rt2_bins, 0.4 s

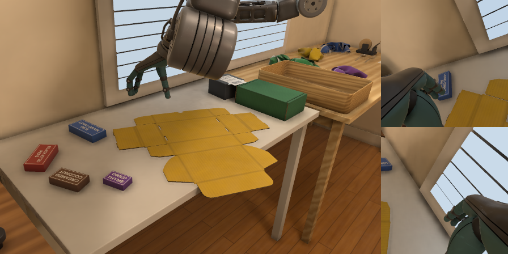R 296 -229 917, 0 0 -100, 100 0 0, 94, tips 15 -7 124, 21 101 126, 4 101 125, -13 102 122. L 292 74 914, -1 0 -100, -100 1 1, 93, tips 15 7 124, 21 -101 126, 4 -101 125, -13 -102 122. Base. Camera -48 934 1271, 21 -86 -46, -97 -26 4

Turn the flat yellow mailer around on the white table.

0 128 128 128 128 128 128 6 128 128 128 128 128 128 128 128 128 128 128 128 128 128 128 128 128 128 7 128 128 128 128 128 128 128 128 128 128 128 128 158 180 85
